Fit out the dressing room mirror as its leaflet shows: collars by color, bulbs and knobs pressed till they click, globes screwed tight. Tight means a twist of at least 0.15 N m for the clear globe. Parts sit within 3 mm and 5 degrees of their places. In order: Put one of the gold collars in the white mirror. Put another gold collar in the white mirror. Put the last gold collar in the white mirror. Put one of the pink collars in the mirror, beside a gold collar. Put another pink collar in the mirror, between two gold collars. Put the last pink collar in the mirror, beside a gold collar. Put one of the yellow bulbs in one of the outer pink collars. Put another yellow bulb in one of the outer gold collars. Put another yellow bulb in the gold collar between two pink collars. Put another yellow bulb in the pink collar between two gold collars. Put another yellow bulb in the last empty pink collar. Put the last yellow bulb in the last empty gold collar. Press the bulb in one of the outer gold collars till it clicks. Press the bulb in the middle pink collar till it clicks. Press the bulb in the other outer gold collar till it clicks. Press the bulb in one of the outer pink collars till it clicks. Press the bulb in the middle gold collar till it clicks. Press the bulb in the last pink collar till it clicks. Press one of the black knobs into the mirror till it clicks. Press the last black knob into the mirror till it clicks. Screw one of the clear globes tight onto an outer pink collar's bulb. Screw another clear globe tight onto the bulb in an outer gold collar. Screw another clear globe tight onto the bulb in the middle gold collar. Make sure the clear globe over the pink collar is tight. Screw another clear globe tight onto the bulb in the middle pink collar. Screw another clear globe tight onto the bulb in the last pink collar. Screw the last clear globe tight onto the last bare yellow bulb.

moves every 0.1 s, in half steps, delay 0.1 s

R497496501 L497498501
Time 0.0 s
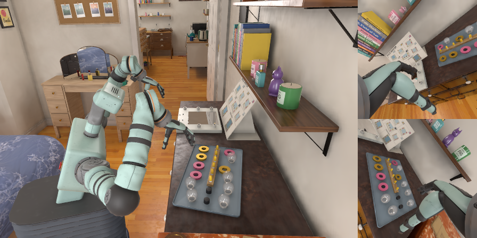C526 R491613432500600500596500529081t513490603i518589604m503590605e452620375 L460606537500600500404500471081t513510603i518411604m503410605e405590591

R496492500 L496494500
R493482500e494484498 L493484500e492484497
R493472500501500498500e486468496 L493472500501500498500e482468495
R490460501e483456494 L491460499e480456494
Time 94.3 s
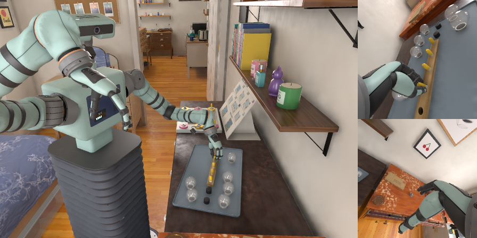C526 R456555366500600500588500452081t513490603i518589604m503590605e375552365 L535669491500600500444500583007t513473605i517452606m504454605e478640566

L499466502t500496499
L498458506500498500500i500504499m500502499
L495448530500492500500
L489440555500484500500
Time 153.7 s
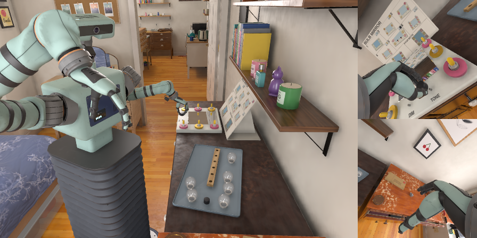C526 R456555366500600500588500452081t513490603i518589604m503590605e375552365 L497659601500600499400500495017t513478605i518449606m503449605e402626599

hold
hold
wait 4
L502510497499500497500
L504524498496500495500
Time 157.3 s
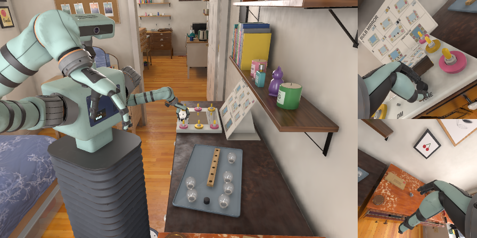C526 R456555366500600500588500452081t513490603i518589604m503590605e375552365 L498667601503600497400503493034t513485604i515439605m504440605e402632593

L512442470500504500500i502495501
L524438440500508500500
L536454409500514500500e552498523
L547474390500518500500e571516515
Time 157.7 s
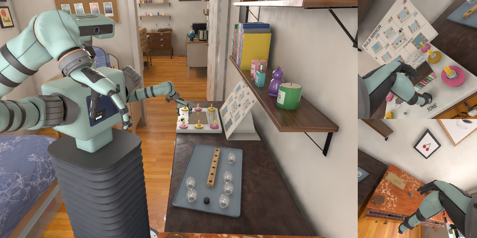C526 R456555366500600500588500452081t513490603i518589604m503590605e375552365 L500658596503600497400503495055t513494604i517427605m504428605e405627599

L550488380500520500500e585522509
L547496381500520500500e592522501
L544496379500522500500e597522493
L540496378500524500500e601522483
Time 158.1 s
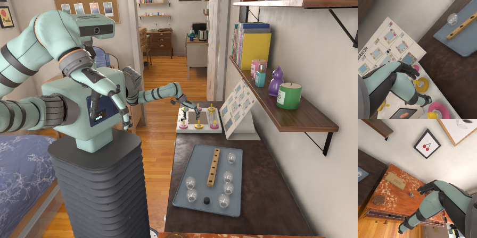C526 R456555366500600500588500452081t513490603i518589604m503590605e376552365 L511653569502600498401502510055t513495604i518427605m504427605e423631601

L536496376500526500500e602522475
L532496376498526499500e601522465
L527496372498526499500e600520455
L522498372499528502500e598520444
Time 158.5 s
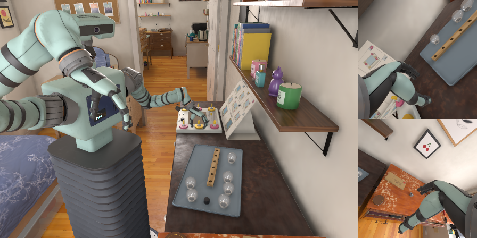C526 R456555366500600500588500452081t513490603i518589604m503590605e375552365 L519653545502600499403502526055t513495604i518427605m504427605e446636595

L520496373499528502500e591518432
L516496370498528499500e583516422
L510496369498530499500e575516415
L506498371500528500500e567512410
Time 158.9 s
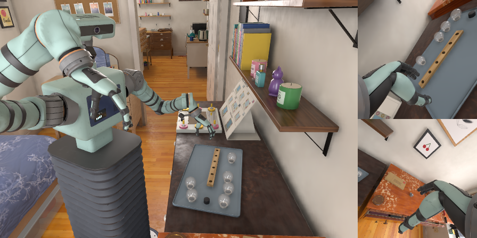C526 R456555366500600500588500452081t513490603i518589604m503590605e375552365 L524653516501600499410501545055t513495604i518427605m504427605e466640581

L503498369499528502500e558508404
L498496369497528501500e551504402
L493496370498526499500e542500401
L490496370498526499500e536496399
